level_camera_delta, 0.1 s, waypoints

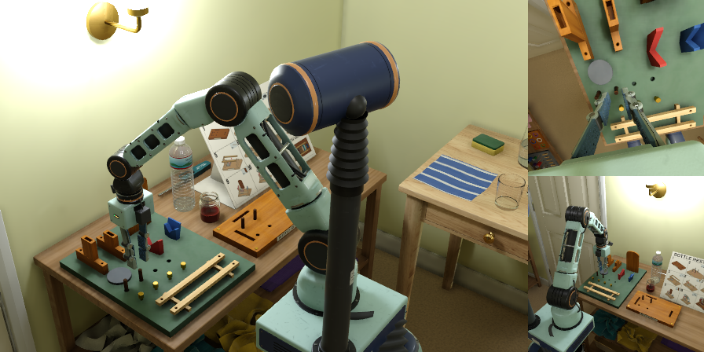R -321 1088 1342, 0 100 0, 62 0 78, 28. Base. Camera 1964, 0 53 85, 100 0 0

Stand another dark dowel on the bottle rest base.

R501499500500500500500 B500500500
